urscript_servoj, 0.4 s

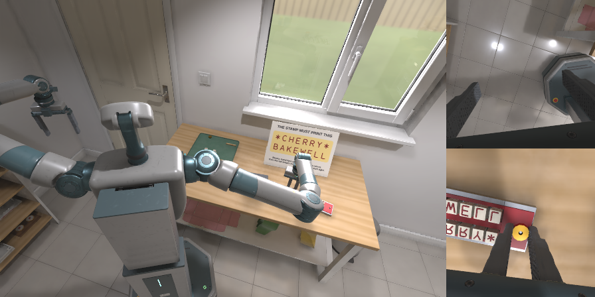R joints 111 123 -119 99 -103 81 14, 185 -758 39, 0 0 -100, 56 83 0, 24. L joints -18 123 24 112 120 -81 32, 475 439 376, 0 0 -100, 0 -100 0, 128. Torso joints 715. Base. Camera -543 -174 1112, 72 -16 -67, -18 -98 4
servoj([1.9436, 2.1421, -2.0849, 1.7287, -1.8011, 1.4117, 0.2491]) # right
rq_move(207) # right
servoj([-0.3155, 2.1408, 0.4209, 1.9582, 2.0923, -1.4170, 0.5575]) # left
rq_move(0) # left
set_torso([0.715])
set_base([0.000, 0.000, 0.0000])

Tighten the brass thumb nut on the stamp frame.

servoj([2.0457, 2.1776, -2.0983, 1.7273, -1.8500, 1.4860, 1.2305]) # right
rq_move(255) # right
set_base([0.000, 0.000, -0.0004])
